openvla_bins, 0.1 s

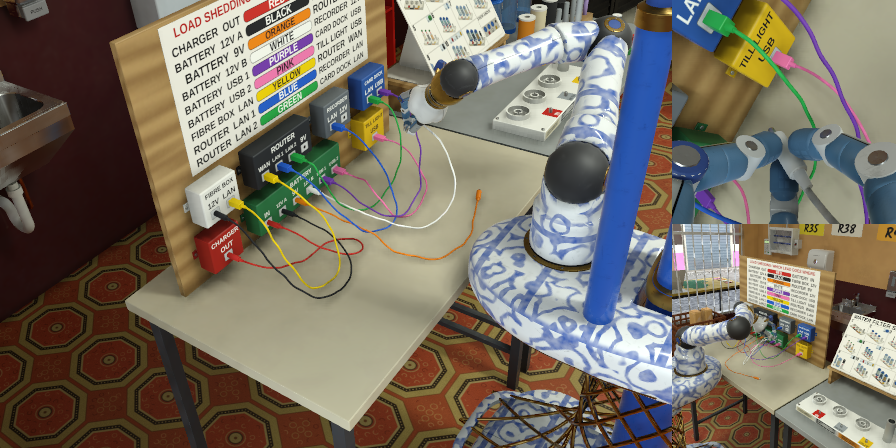R 170 -243 1610, -29 17 94, 65 75 6, 7, tips 0 -10 144, 10 6 145, -10 6 145. Base. Camera 975, -8 -80 -60

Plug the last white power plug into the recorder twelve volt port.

112 128 131 138 118 123 10 128 128 128 128 128 128 128 128 128 128 128 128
